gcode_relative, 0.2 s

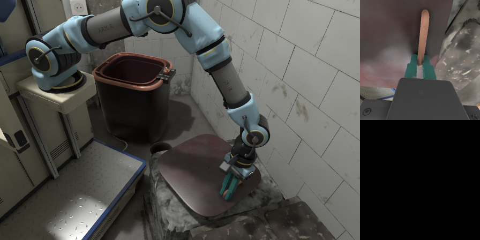R 161 -729 72, -17 8 -98, -45 -89 1, 10. Camera -300 -754 702, 71 31 -63, 44 -90 6

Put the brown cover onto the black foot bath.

G91 G1 X16.8 Y16.4 Z9.0 A0.2 B0.1 C-1.5 S0.4
